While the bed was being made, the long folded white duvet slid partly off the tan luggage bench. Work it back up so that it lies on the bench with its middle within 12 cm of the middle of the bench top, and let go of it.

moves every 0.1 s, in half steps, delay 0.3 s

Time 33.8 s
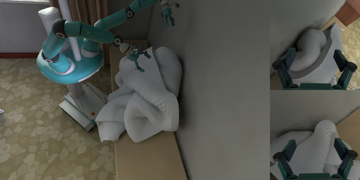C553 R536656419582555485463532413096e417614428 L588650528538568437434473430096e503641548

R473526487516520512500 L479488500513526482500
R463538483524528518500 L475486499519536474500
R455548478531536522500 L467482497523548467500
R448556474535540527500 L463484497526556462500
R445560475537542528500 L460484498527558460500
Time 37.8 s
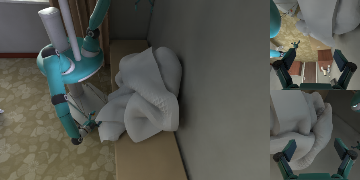C553 R455767379543525587454423545096e402705376 L529626524502592461600497497096e465606547

R500544500e500552504 L500544500e495538501
R500546500e501556505 L499546502e494538503
R499540502e501548503 L499540502e497538501
R497536501e499542502 L497536501e500538500
R498538499e500542500 L498538499e498538499
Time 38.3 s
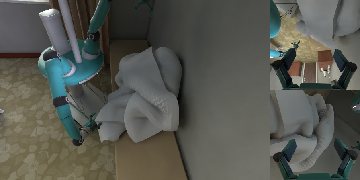C553 R455775379542525587454423545096e402714376 L529635524501592461600497497096e465614548

R500536500e500540500 L500536500e500540500
R500536500e500540500 L499536502e500540500
R500534500e500538500 L499536502e500540500
R499536502e500540500 L499536502e500540500
R500536500e500538500 L500534500e501540498
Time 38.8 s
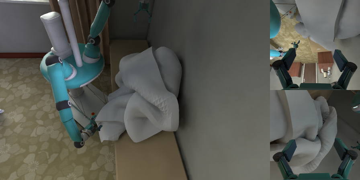C553 R455787379542525587454423544096e402727377 L529646524502592461600497497096e464624548

R500536500e500540500 L500536500e500540500
R500536500e500540500 L497538501e498540499
R499538502e500542500 L497540501e497540501
R499536502e500540500 L499536502e500540500
R500536500e500538500 L500534500e501540498
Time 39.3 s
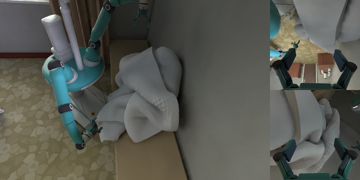C553 R455798379543525587454423545096e402737377 L530657524502592461600497497096e464635548

R500538500e500542500 L500538500e500540500
R500538500e500542500 L499538502e500540500
R499532502e498532496 L499532502e503542499
R499520502e498516492 L499520502e509540496
R500508500e499508495 L498510499e506524497
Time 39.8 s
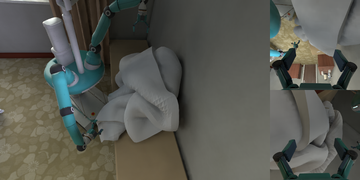C553 R455809379543525587454423545096e402748377 L529668524502592461600497497096e464646548

hold
L499498502
hold
hold
hold
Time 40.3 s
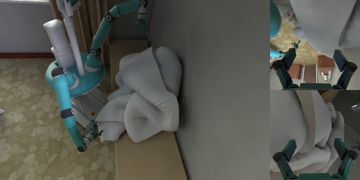C553 R455814379543525587454423544096e402753375 L529673524502592461600497497096e465654547

R504502505
R509508512503502499500
R517516519
R524522526504502498500
R530526531
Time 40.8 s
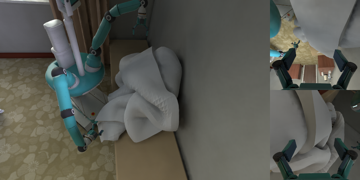C553 R456815380543525587454423544096e402753376 L529673524502592461600497497096e465654547

R531526534504502498500
R530524536505500499500
R527520541506498497500
R522512545506494497500
R518504552508492498500
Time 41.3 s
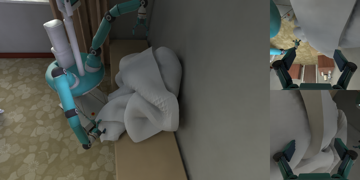C553 R463821388544521587453422542096e406760380 L529673524502592461600497497096e465654547

R514496556511490497500
R511492557513486498500
R507490555511486497500
R506488550511488497500
R504488537508490498500
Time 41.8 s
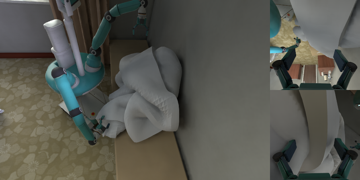C553 R468824401538513591449420532096e411766386 L529673524502592461600497497096e465654547

R501492526
R501494514503496499500
hold
hold
hold
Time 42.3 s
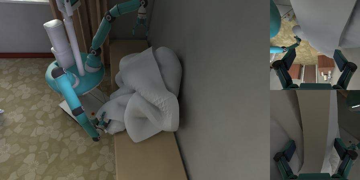C553 R470822410531506595446419523096e416765388 L529673524502592461600497497096e465654547

hold
hold
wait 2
R500494512501498498460
R501492519501498498460
R500492521500498500460
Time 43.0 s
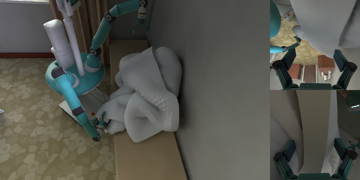C553 R470822410531506595446419523096e416766389 L529673524502592461600497497096e465654547

R501492519500498500490
R500492516501498498490
R499494513501500498490
R500494507500500500490
R501496503500498500490
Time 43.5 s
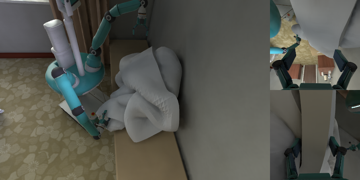C553 R470821414531506595445419523065e417761387 L529673524502592461600497497096e465654547

R501496503500498500490
R498496503501498498490
R499496502501500498490
R499498502500500500490
R499496502500500500490
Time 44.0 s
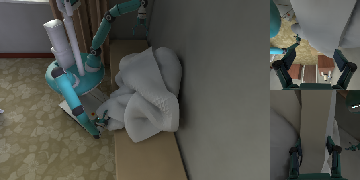C553 R470821415531506595446419523056e417760387 L530673524502592461600497497096e465654547

R499496502501498498490
R499498502501498498490
R499498502500500500490
R500498500500500500490
R500498500500500500490
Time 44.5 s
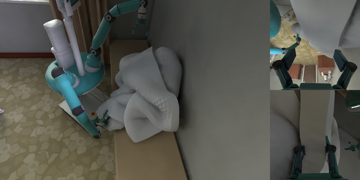C553 R470820415530505595445419522043e417760387 L529673524502592461600497497096e465654547

R501498503500500500490
R500496500500500500490
R500496500500500500490
R500498500500500500490
R500498500500500500490
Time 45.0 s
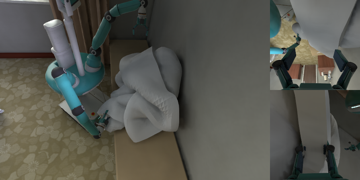C553 R470821416530506595445419522032e417760387 L529673524502592461600497497096e465654547

R499498502500500500490
R499498502500500500490
R500498500500500500490
R500498500500500500490
hold
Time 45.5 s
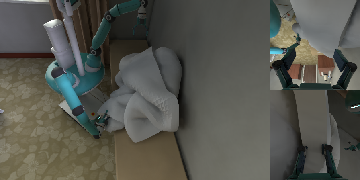C553 R470820416530505595445419522026e417760387 L529673524502592461600497497096e465654547

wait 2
R500490500499502502500
R502482501497504505500
R502472501496506511500
R503462502493510519500
R504450500489514526500
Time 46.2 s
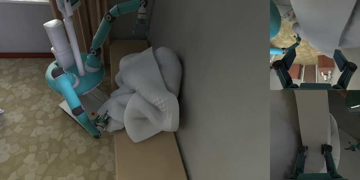C553 R470820415531506595446419522025e417759386 L530673524502592461600497497096e465654547

R503440499489516531500
R503432499490516533500
R502430501489516535500
R502430501489518535500
R502430501490518533500
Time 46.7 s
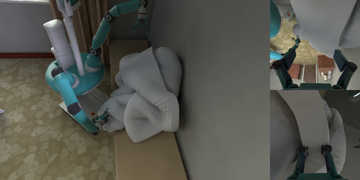C553 R471809416537517591462413532024e416737379 L530673524502592461600497497096e465654547

R503428499490518533500
R504428500489518535500
R504430500489518535500
R503430499489520535500
R502428501490520533490
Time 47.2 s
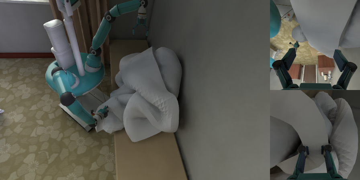C553 R472790416542538582494411545024e412706380 L530673524502592461600497497096e465654547

R502428501490518533500
R506426501489518531500
R510422503490518529500
R515418506490518525500
R520416509491518520500
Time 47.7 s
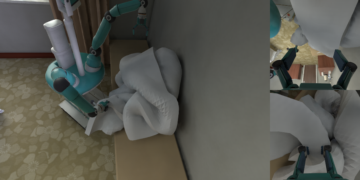C553 R473772416540558570527419552023e407682390 L530673524502592461600497497096e465654547

R526412511493518517500
R530408513492518514500
R530406513491518511500
R531406514492518509500
R531406514492516509500
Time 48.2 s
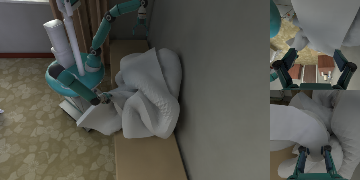C553 R479750418538571560547430554022e401666402 L530673524502592461600497497096e465654547

R533406515492516509500
R533406515493518508500
R531406514493518508500
R533406515493518508500
R537408517494518506500
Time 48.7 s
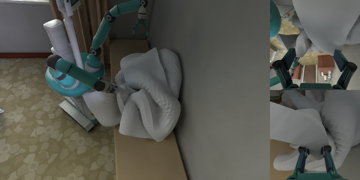C553 R488726421539577549557437553022e399659412 L530673524502592461600497497096e465654547

R541412521496520502500
R546416524501520498500
R550418529503520495500
R555420529505520491500
R557420533508520486500
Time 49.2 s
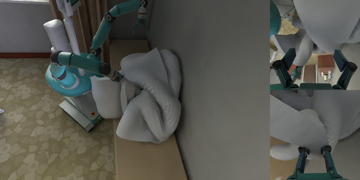C553 R498702426543581540565442549022e403657419 L530674524502592461600497497096e465654547

R559422534507518483500
R558422531507518483500
R555424529507518483500
R546432524506514485500
R537444519505512487500
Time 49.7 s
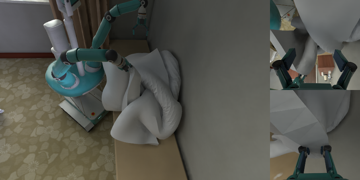C553 R513683434554577536567436538022e415661426 L530673524502592461600497497096e465654547

R529456514504510489500
R517466510504508493500
Re509508505 Le500500500
Re500504500 Le503506499
Re497506498 Le504512498
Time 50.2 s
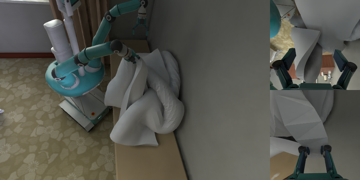C553 R525669441564570532564429529022e431672434 L530674524502592461600497497096e465654547

Re494504499 Le504512498
hold
hold
hold
R502488501
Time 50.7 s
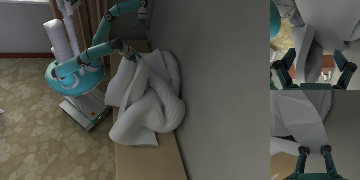C553 R526668441564569532564428528022e433672435 L530674524501592461600497497096e465652548

hold
R499488502502502497500
hold
hold
hold
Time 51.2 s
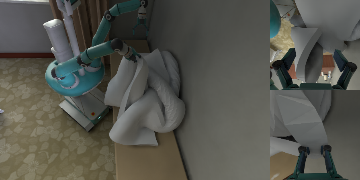C553 R526668441564569532564428528022e434672435 L530674524502592461600497497096e465652548

hold
hold
hold
hold
hold
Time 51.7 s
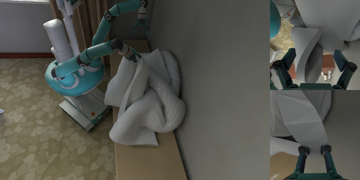C553 R526668441564569532564428528022e433672435 L530674524502592461600497497096e465652548

hold
hold
hold
hold
hold
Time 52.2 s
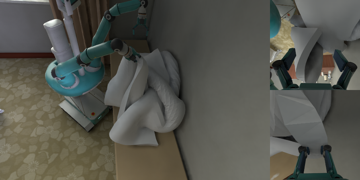C553 R526668441564569532564428528022e433672435 L530674524502592461600497497096e465652548

L497500494500504500500
L496504484497510501500
L495512472497520501500
L496518463495526501500
L495520453494530503500
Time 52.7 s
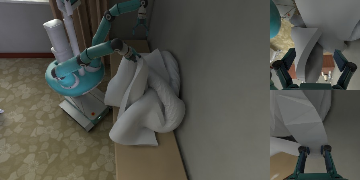C553 R526668442564569532564428528022e433671435 L530674523501592461600497496096e465652548

L494522450494534503500
L494522450495534501500
L494524450494534503500
L494522450494534503500
L495522449494534503500
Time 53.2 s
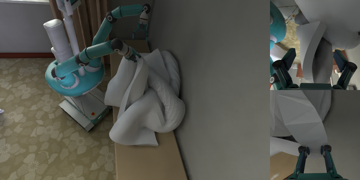C553 R526668441565569532563428528022e432670435 L529679512489590458596499471096e469654545

L495522449492534502500
L494522450492534502500
L494522455495530501500
L493520459495528501500
L495512469496522502500
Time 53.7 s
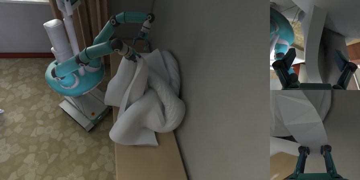C553 R526668441565569532563428528022e432670435 L528687498473587459581498442096e477657538

L497506482497514501500
L498502492
hold
hold
hold
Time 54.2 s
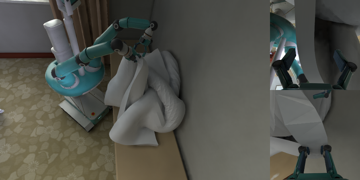C553 R526668441565569532563428528022e432670435 L527692488462585464566497425096e483661531

hold
hold
L495494504
hold
R500488500
